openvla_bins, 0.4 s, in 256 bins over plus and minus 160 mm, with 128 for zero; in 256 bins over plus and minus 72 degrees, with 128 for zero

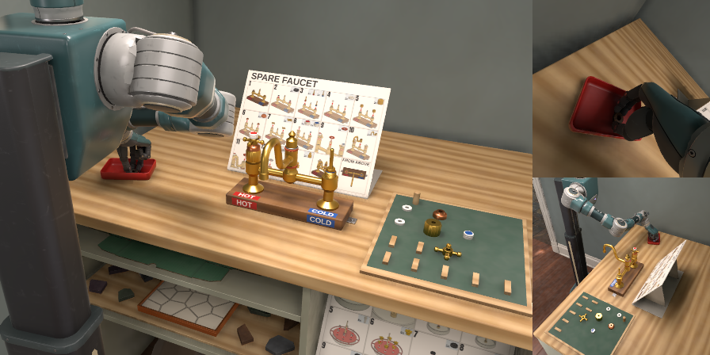R -383 -24 1449, -1 90 44, 29 -42 86, 17, tips 15 30 125, 24 61 125, 7 62 126, -10 41 59, -21 41 53. Base. Camera 1512, 2 -89 -45

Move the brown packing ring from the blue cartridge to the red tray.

128 128 128 128 128 128 56 128 123 129 128 132 129 128 133 129 128 128 128 128 128 128 128 128 128
